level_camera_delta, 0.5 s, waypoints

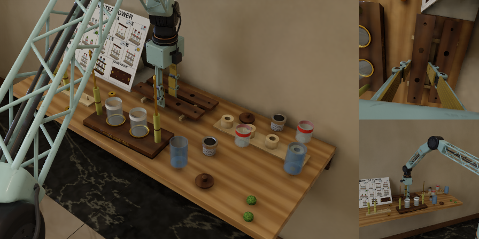R -51 906 1265, 0 100 0, 62 0 79, 57. Base. Camera 957, 0 63 78, 100 0 0

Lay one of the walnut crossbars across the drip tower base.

R469325466500497500490 B500500500
